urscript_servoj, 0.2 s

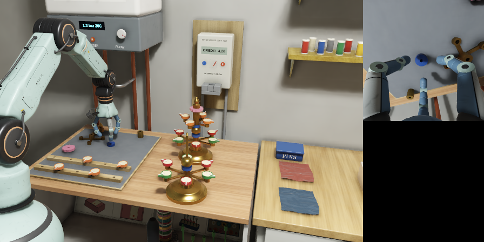R joints 2 39 86 0 46 -39, 548 -19 60, 0 0 -100, 80 60 0, 62, tips 0 -39 146, 34 20 146, -34 20 146. Torso joints 252. Base. Camera -695 -660 676, 90 23 -38, 25 -97 0
servoj([0.0322, 0.6728, 1.4981, 0.0015, 0.8116, -0.6815])
rq_move(143)
set_thumb([0.000, -0.039, 0.146])
set_index([0.034, 0.020, 0.146])
set_middle([-0.034, 0.020, 0.146])
set_torso([0.252])
set_base([0.000, 0.000, 0.0000])

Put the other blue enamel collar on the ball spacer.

servoj([0.0344, 0.6801, 1.4976, 0.0030, 0.8047, -0.6848])
rq_move(146)
set_thumb([0.000, -0.037, 0.146])
set_index([0.032, 0.018, 0.146])
set_middle([-0.032, 0.018, 0.146])
